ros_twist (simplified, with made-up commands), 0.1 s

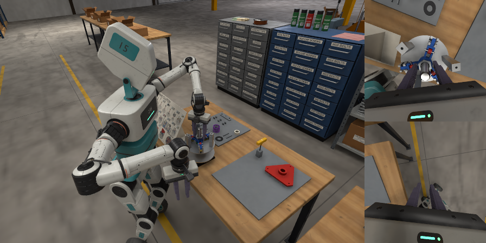R 399 -328 1028, 0 0 -100, -86 -50 0, 30. L 375 175 957, 1 0 -100, 97 -24 1, 54. Base. Camera 579 -878 1789, -24 80 -56, 97 25 -5

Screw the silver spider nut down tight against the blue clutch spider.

right_twist: {linear: {x: 0.000, y: 0.000, z: 0.000}, angular: {x: 0.00, y: 0.00, z: 0.00}}
right_gripper: {position: 0.030}
left_twist: {linear: {x: 0.000, y: 0.000, z: 0.000}, angular: {x: 0.00, y: 0.00, z: 0.00}}
left_gripper: {position: 0.031}
cmd_vel: {linear: {x: 0.000, y: 0.000}, angular: {z: 0.00}}
